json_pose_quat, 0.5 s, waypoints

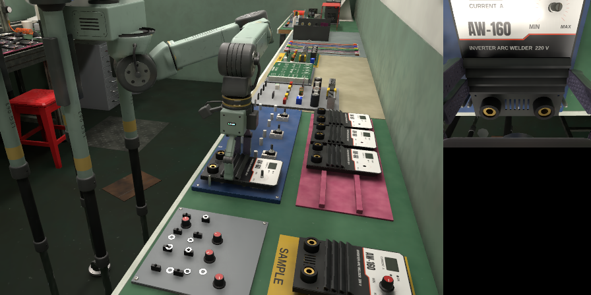R 567 -193 840, 0 0 -100, -1 -100 0, 113. Base. Camera 735 -927 1264, -24 86 -45, 96 26 0
{"arm": {"position": [0.567, -0.193, 0.840], "rotation": [0.002, 1.000, -0.006, 0.000], "gripper": 0.113}, "base": [0.000, 0.000, 0.000]}

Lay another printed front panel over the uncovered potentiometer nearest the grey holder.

{"arm": {"position": [0.569, -0.192, 0.858], "rotation": [0.002, 1.000, -0.006, -0.001], "gripper": 0.120}}
